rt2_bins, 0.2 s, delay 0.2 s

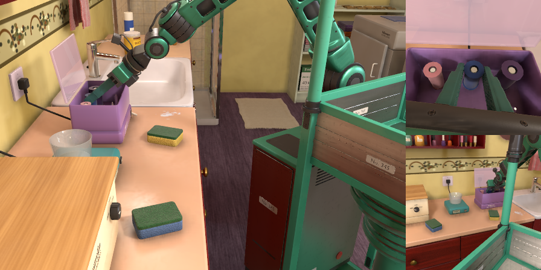R 636 619 107, 48 59 -64, 77 -63 0, 35. Camera -490 962 530, 75 -50 -43, -55 -83 2

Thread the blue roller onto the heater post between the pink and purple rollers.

0 128 128 128 128 128 128 161
